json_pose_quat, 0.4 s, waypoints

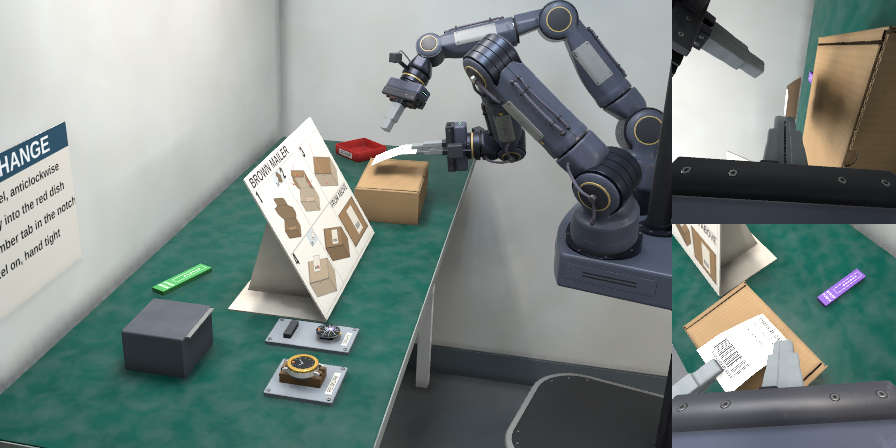R 625 58 181, 23 62 -75, 94 -35 0, 0. L 533 83 144, 95 30 -12, -11 -3 -99, 0. Base. Camera -223 1899 766, 44 -81 -39, -88 -48 0
{"right": {"position": [0.625, 0.058, 0.181], "rotation": [0.202, -0.769, -0.534, -0.287], "gripper": 0.000}, "left": {"position": [0.533, 0.083, 0.144], "rotation": [0.535, -0.602, 0.444, -0.393], "gripper": 0.000}, "base": [0.000, 0.000, 0.000]}

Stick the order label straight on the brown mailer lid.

{"right": {"position": [0.625, 0.071, 0.163], "rotation": [0.199, -0.773, -0.531, -0.286]}, "left": {"position": [0.534, 0.082, 0.131]}}
